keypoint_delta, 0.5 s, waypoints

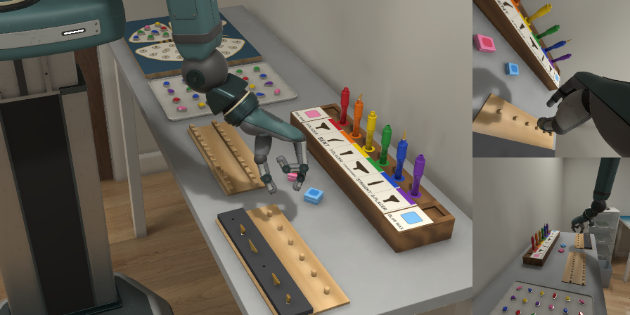R 79 649 908, 10 91 -40, 99 -8 7, 15, tips 15 25 124, 15 66 125, 6 44 74. Base. Camera 747, 0 55 84, 100 1 0

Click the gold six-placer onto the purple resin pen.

R435534476500495491478498486t501508499i501494500m500500499 B500500500
